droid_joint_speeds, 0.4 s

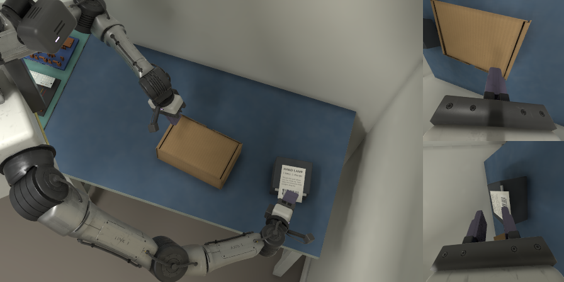R joints 37 38 -38 45 -48 39 -11, 672 -412 116, 76 54 -37, -23 -31 -92, 32. L joints 52 20 -80 103 47 -73 -63, 457 -35 164, 21 -32 -92, -57 73 -38, 0. Torso joints 479. Base. Camera 185 -723 1780, 20 33 -92, 90 -43 4

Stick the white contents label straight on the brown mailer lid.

[0.05, -0.18, 0.04, -0.25, 0.01, 0.00, -0.17, 0.66, 0.00, 0.01, 0.00, 0.00, 0.00, 0.00, 0.00, 1.00, 0.000, 0.000, 0.000, -0.002]
